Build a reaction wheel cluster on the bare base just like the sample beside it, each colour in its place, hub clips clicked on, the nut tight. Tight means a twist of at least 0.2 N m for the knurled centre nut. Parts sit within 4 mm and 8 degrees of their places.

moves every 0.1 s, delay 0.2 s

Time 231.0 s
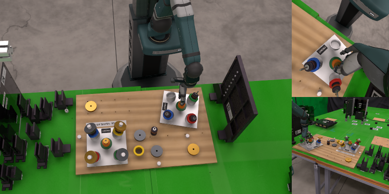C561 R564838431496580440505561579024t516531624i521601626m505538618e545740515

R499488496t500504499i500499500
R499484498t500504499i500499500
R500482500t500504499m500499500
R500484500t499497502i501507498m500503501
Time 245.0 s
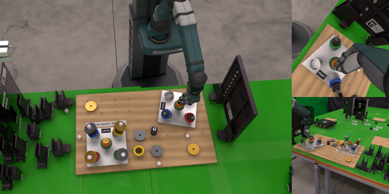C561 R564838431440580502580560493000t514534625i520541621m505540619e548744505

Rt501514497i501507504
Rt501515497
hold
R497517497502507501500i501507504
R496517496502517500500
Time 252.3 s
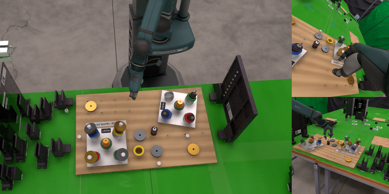C561 R506820429500600500470500405020t515522625i515570626m506543574e535736535

R440503495502508502500t501516496i502487496m500500497
R440504495501507502500t500501500i500499500m500501500
R441504495501506503500t499496501i498506501m500500502
R441504495502505503500m500500502
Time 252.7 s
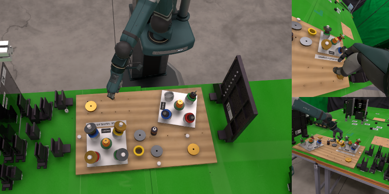C561 R479821427499600503455502411008t516529623i516562624m506543573e529737526

R442505494503504503500i499505501m500500501
R442506494503503503500
R442506494503502503500
R442506494502502503500
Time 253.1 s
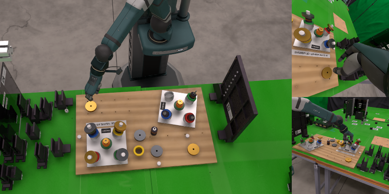C561 R455823425496600507448504415015t515526624i515567625m506543574e518742516

R444507493502502503500
R452511494502501503500
R462515496502500502500
R476516498501500502500
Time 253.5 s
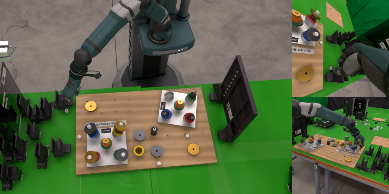C561 R430826423494599511445506417015t515525624i515568625m506544574e505750506

R489515499
R497509500
hold
hold
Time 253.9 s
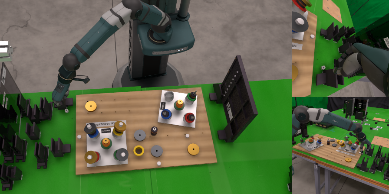C561 R419832422492599513445507417015t515525624i515568625m506544574e497756501

hold
hold
R496500495498501500500t500488500i500512500
R493500490497503500500t500476500i500524500
R491501488496503500500t501470500i500530500
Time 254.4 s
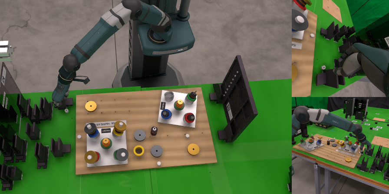C561 R419833422491599513445506417015t515525624i515568625m506544574e497756501

R491500488496503501500t501475499i500525499
R492500489496503501500t500483498i500516498
R494500490497502501500t500491498
R497499494498501500500
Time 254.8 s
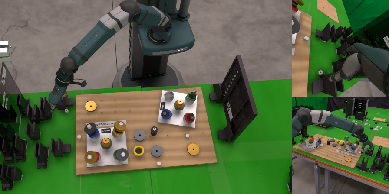C561 R416833418491599509442503419054t515501625i515595626m506544574e495760499

R499500498
hold
hold
hold
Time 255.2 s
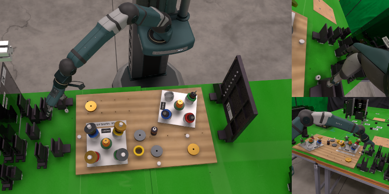C561 R414833415491599506440499420071t515488623i515605624m506544574e494761498

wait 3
R500508500
R500518500
R500524500
R500524500
R500524500
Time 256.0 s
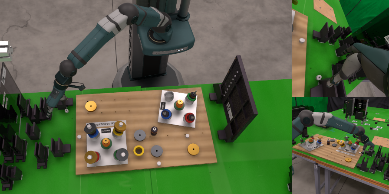C561 R414837415491599506440499420072t515488623i515605624m506544574e493762497

R500524500
R500520499
R500514500
R501508500
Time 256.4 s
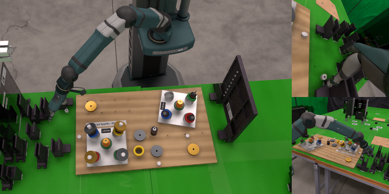C561 R413846414491599506440499420072t515488623i515605624m506544574e492765495

hold
R500500500
hold
hold
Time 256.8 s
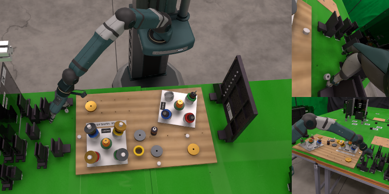C561 R414851414491599506440499420072t515488623i515605624m506544574e491766495

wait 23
R500504500
R500507501
R500508501
R500507501
R500506500
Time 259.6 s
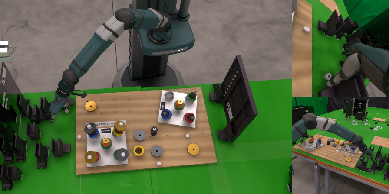C561 R414853415491599506440499420072t515488623i515605624m506544574e491767494

R499506500
R500505500
R500504500
R500504500
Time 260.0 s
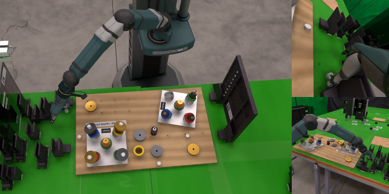C561 R413856415491599506440499420072t515488623i515605624m506544574e490768494

R500505500
R500505500
R500504500
R500503500
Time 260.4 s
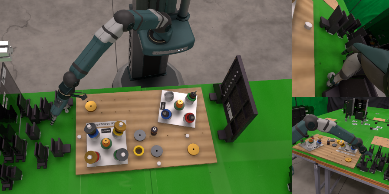C561 R413858415491599506440499420072t515488623i515605624m506544574e489768493

R500503500
hold
hold
hold
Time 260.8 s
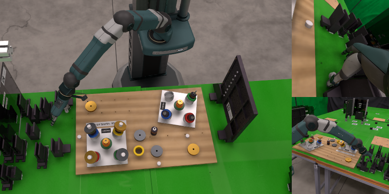C561 R413860415491599506440499420072t515488623i515605624m506544574e489769493

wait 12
R499500499
R498500498
R498500497
R498499496
R498500495
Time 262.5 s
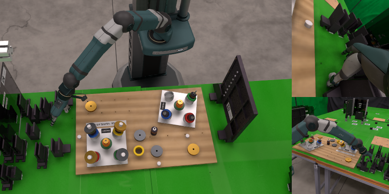C561 R413860414491599506440499420072t515488623i515605624m506544574e489770493

R497500495
R497500496
R497500496
R497500495
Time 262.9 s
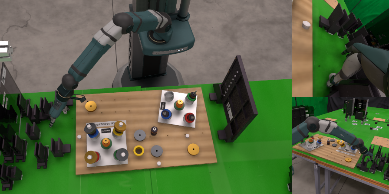C561 R412860412491599506440499420072t515488623i515605624m506544574e488771492

R498500496
R499500498
hold
R500500500
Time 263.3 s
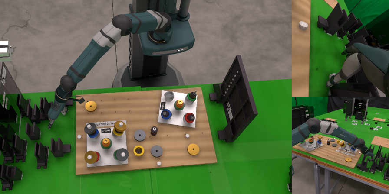C561 R411860411491599506440499420072t515488623i515605624m506544574e487773491

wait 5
R500500501
hold
R498500502
R497500502
R497500501
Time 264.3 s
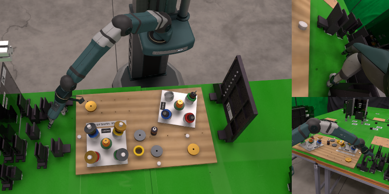C561 R410860411491599506440499420072t515488623i515605624m506544574e487773491

R498500498
R497500496
R497499495
R497499495
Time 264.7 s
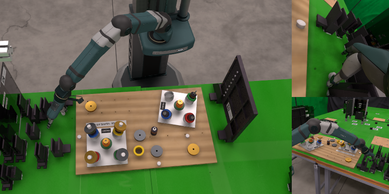C561 R409860411491599506440499420072t515488623i515605624m506544574e487774491

R497500495
R496500495
R496500494
R497500494
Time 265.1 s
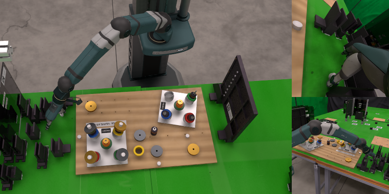C561 R408860409491599506440499420072t515488623i515605624m506544574e486776489

R497500495
hold
hold
R500500500
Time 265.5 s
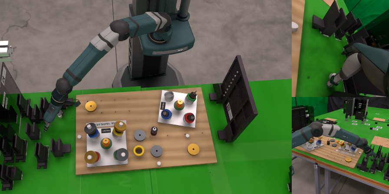C561 R406860406491599506440499420072t515488623i515605624m506544574e485779488

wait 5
R500496500
R501491501
R501486501
R500485501
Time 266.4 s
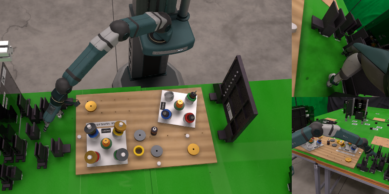C561 R406858406491599506440499420072t515488623i515605624m506544574e485779488

R500491500
R500497500
hold
hold
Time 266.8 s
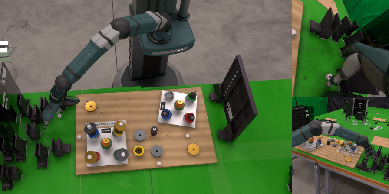C561 R406854406491599506440499420072t515488623i515605624m506544574e485777489

Rt500513502i500488502
Rt500518502i500482502
Ri500484501
Rt500511500i500489500
Rt500511500i500489500
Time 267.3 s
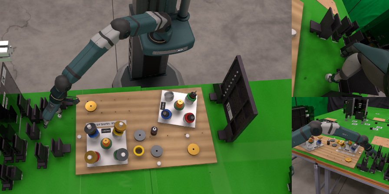C561 R406854406491599506440499420057t515497624i515595626m506544574e485777489

Rt500513500i500488500
Rt500512500i500488500
Rt500510500i500489500
Rt500508500i500495500
